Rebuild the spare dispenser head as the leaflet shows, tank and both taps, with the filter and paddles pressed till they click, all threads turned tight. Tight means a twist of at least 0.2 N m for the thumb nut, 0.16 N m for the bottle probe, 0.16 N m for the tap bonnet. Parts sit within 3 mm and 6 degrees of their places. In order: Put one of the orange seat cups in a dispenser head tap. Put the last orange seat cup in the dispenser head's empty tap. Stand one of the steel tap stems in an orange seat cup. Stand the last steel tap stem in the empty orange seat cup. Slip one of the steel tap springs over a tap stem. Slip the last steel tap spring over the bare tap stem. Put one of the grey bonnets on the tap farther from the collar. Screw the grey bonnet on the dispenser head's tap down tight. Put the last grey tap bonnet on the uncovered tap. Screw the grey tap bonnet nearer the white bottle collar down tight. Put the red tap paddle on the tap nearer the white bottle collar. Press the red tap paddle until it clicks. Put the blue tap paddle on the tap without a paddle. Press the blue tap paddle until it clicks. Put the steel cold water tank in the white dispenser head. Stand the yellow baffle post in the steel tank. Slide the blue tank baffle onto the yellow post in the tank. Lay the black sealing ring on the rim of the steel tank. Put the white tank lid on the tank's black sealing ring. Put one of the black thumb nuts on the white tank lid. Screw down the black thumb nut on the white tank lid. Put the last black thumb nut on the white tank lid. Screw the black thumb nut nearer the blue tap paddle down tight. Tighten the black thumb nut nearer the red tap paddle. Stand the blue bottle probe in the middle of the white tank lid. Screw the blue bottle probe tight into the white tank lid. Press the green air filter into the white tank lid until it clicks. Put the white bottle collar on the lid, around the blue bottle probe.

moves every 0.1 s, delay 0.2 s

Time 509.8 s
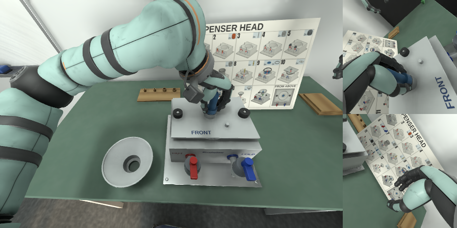C549 R589539306500600500472500596031t512518604i520561605m505561605e626520221 L521557307499600500401499486020t514478605i520445605m505444606e431540304

L500498500499551499500t499488497i499506498m500506498
L500498500500532499500t499496499i500502499m500502499
L500498499500509500500t500501500i500499500m500499500
L500498499500481500500t499501500m500498500e491504500
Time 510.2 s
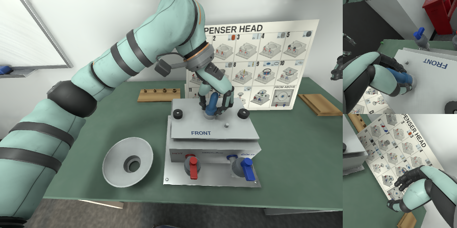C549 R589539306500600500472500596031t512518604i520561605m505561605e626520221 L521557307500600500418500557021t514478605i520445605m505444606e441544304

L499498499500457500500t499502500i500498500m500498500
L498499499500448500500t499502500i500498500m500497500
L499498499500447499500t500505500i500494500m500495500
L500498498500446499500i499495500m500495500e487475497
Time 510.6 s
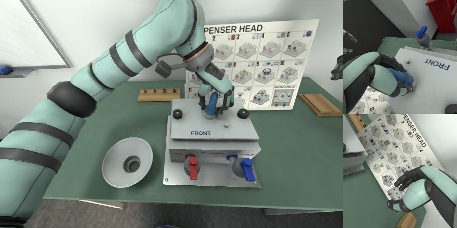C549 R589539306500600500472500596031t512518604i520561605m505561605e626520221 L521557307499600500402499521025t514480605i521442605m505442606e433542304

L500498498500446499500t499503500
L499498499500446499500
L499498499500446500500t499500500
L499498499500446500500
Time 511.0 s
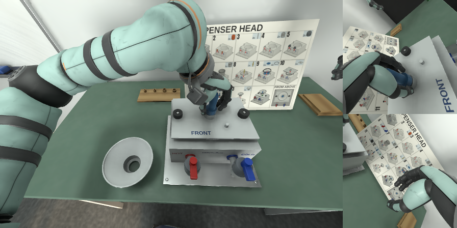C549 R589539306500600500472500596031t512518604i520561605m505561605e626520221 L522557307500600499418499443035t513485605i520437605m505437606e431526302

L499497499500446500500t500495500i500503500m501504500
L499497499500446501500t500493500i500505500m501506500
L499498499501450501500i500505500
L499498499501469501500t500494500i500505500m500506500
